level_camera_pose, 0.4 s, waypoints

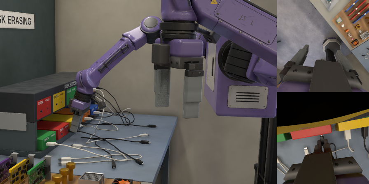R -245 382 1436, -26 96 5, 18 0 98, 11. L 72 131 675, 0 100 0, -42 0 91, 94. Base. Camera 1292, 0 16 99, 100 -2 0
R439595609474596505518500598011 L518533419500600500458500591094 B500500500

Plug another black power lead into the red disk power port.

R435595610474596505519500598000
